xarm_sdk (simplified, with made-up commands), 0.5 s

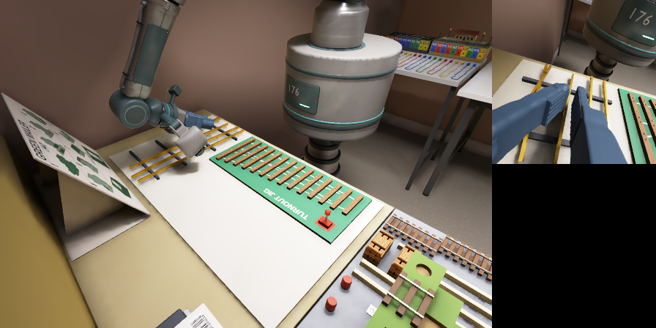R 439 -105 733, -86 -12 -49, -15 99 1, 9. Base. Camera 744 575 1126, -43 -67 -60, -83 56 -2
arm.set_servo_cartesian([439.4, -104.9, 732.8, 178.3, -60.5, -170.0])
arm.set_gripper_position(82)
base.move(0.0, 0.0, 0.0)

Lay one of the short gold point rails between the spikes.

arm.set_servo_cartesian([439.5, -105.0, 717.6, 180.0, -61.0, -171.0])
arm.set_gripper_position(88)
base.move(0.2, -0.1, 0.0)
